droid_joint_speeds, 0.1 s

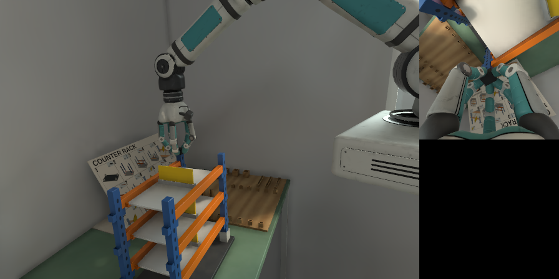R joints -21 41 85 0 55 -1, 627 215 1124, -2 -1 -100, 93 37 -2, 16, tips 0 -20 146, 19 -5 145, 7 12 144, -6 12 144, -17 -5 145. Torso joints 875. Base. Camera -13 699 1368, 69 -67 -26, -71 -71 -5

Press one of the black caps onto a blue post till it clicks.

[-0.01, -0.23, -0.03, -0.01, 0.21, 0.02, 1.00, 0.000, 0.000, 0.000, 0.000, 0.000, 0.000, 0.000, 0.000, 0.000, 0.000, 0.000, 0.000, 0.000, 0.000, 0.000, 0.000, 0.000, 0.000, 0.00]
